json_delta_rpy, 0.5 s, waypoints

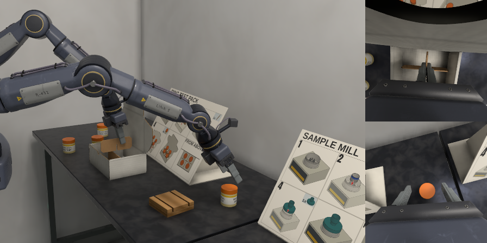R 745 -463 103, 53 -9 -84, -18 -98 0, 80. L 586 -3 107, 26 0 -97, -1 -100 0, 2. Base. Camera -20 -1374 587, 52 81 -26, 84 -54 2

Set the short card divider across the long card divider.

{"right": {"rotation": {"roll": -0.1, "pitch": -0.1, "yaw": 0.5}}, "left": {"position": {"x": -2.1, "y": -0.8, "z": -20.9}, "rotation": {"roll": -0.3, "pitch": 0.3, "yaw": 0.4}, "grip": 0.00}, "base": {"forward": 0.1, "left": 0.2, "turn_left": 0.0}}
